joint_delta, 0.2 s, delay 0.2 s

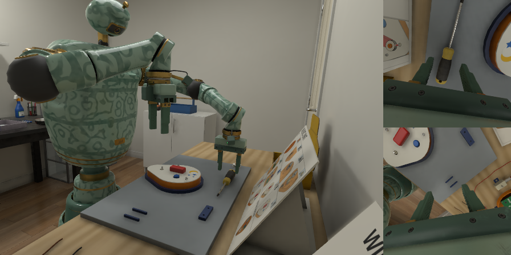R joints 88 40 -67 111 140 -138 -119, 454 -175 1025, 1 0 -100, 87 -49 1, 60. L joints 88 9 -101 52 116 -90 -19, 598 93 838, -1 1 -100, -100 -2 1, 55. Torso joints 304. Base. Camera 795 -706 1150, -40 90 -19, 91 42 4

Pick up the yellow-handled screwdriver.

R513505489498505507491500 L497501499502492508497500 B500500500
